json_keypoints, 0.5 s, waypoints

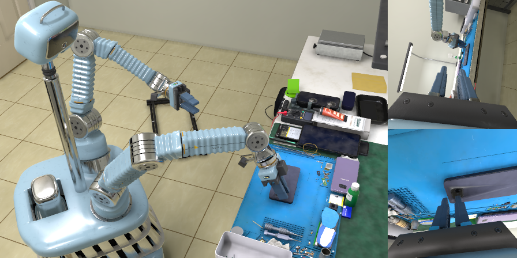R 536 -574 34, 33 -34 -88, 69 72 -2, 16. L 425 -142 120, 28 -96 1, -1 -1 -100, 26. Camera -70 -1319 1040, 30 72 -63, 91 -40 -3
{"right": {"points": [496.8, -533.1, 139.9, 523.6, -586.7, 34.5, 548.2, -560.9, 33.7]}, "left": {"points": [392.2, -26.8, 119.4, 425.1, -142.3, 97.3, 425.5, -141.9, 143.2]}}

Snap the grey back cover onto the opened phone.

{"right": {"points": [536.0, -495.5, 144.2, 563.0, -549.2, 38.9, 587.6, -523.4, 38.1]}, "left": {"points": [391.6, -27.4, 120.2, 424.6, -142.9, 97.9, 425.4, -142.4, 143.7]}}
